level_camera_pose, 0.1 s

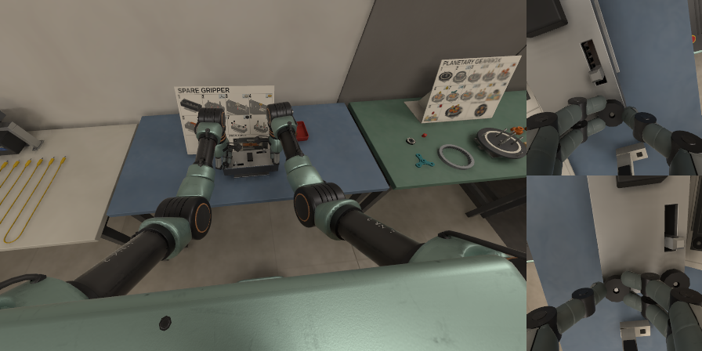R 50 636 493, 0 100 0, -4 0 100, 15, tips 0 -16 144, 12 15 146, -12 16 146. L -159 637 472, 0 100 0, -26 0 -97, 15, tips 0 16 144, 12 -16 146, -12 -16 146. Base. Camera 1530, 0 84 54, 100 0 0
R513659373500600500496500600015t500500500i500500500m500500500 L460659368500600500474500403015t500500500i500500500m500500500 B500500500

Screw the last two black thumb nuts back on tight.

R513659373500600500543500590000t500523489i500483493m500481493 L460659368500600500433500426001t500477488i500518492m500517493
